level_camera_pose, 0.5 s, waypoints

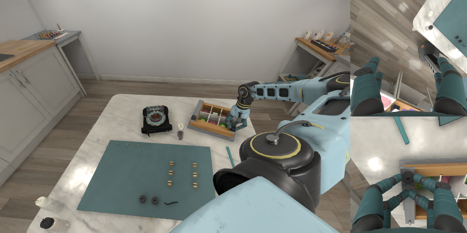R 312 561 487, 0 100 0, -92 0 40, 18, tips 18 -19 130, 19 16 130, -19 5 127, -19 -5 127. L -480 179 -109, 0 100 0, 85 0 53, 112, tips 19 66 131, 19 -66 131, -19 -66 131, -19 66 131. Base. Head -43 46. Camera 654, 0 71 70, 100 0 0
R578640372500600500408500540018t500500500i500500500m500500500r500500500 L380545223500600500585500553112t500500500i500500500m500500500r500500500 B500500500 E500500

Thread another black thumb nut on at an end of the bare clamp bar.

R580641371500600500427500569004t500522490i500466479m500478486r500522486
